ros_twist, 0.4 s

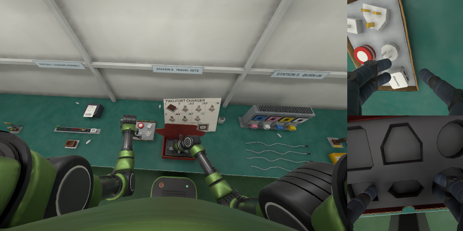R 349 -21 77, 0 -1 -100, -1 -100 1, 81, tips 0 -49 145, 12 50 147, -12 49 147. L 440 318 97, 24 5 -97, -93 31 -22, 41, tips 0 29 145, 12 -29 146, -12 -29 146. Base. Camera 100 4 1013, 50 2 -86, 5 -100 0

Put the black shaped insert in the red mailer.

right_twist: {linear: {x: 0.000, y: -0.002, z: -0.086}, angular: {x: 0.00, y: 0.00, z: 0.00}}
right_gripper: {position: 0.066}
right_thumb: {thumb_x: 0.000, thumb_y: 0.000, thumb_z: 0.000}
right_index: {index_x: 0.000, index_y: 0.000, index_z: 0.000}
right_middle: {middle_x: 0.000, middle_y: 0.000, middle_z: 0.000}
left_twist: {linear: {x: 0.055, y: 0.007, z: -0.050}, angular: {x: 0.05, y: 0.22, z: -0.70}}
left_gripper: {position: 0.042}
left_thumb: {thumb_x: 0.000, thumb_y: 0.000, thumb_z: 0.000}
left_index: {index_x: 0.000, index_y: 0.000, index_z: 0.000}
left_middle: {middle_x: 0.000, middle_y: 0.000, middle_z: 0.000}
cmd_vel: {linear: {x: 0.000, y: 0.000}, angular: {z: 0.000}}
